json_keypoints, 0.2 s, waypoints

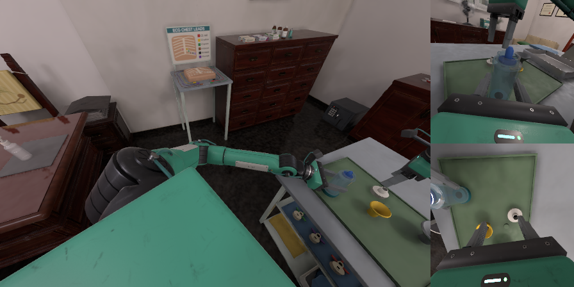R 767 -124 125, 1 11 -99, 98 -19 -2, 70. L 657 -20 77, 56 -81 -17, -82 -57 1, 51. Base. Camera 107 63 579, 44 55 -71, 78 -63 0
{"right": {"points": [766.3, -138.2, 244.5, 722.8, -115.7, 126.0, 811.5, -133.2, 124.7]}, "left": {"points": [589.7, 77.3, 97.7, 628.2, -40.0, 77.6, 686.2, 0.6, 76.7]}, "base": [0.0, 0.0, 0.000]}

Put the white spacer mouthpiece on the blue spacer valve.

{"right": {"points": [794.6, -147.4, 214.1, 750.1, -140.7, 94.0, 840.2, -147.5, 94.3]}, "left": {"points": [589.4, 77.3, 96.9, 632.1, -37.2, 76.5, 682.0, -2.1, 75.7]}}
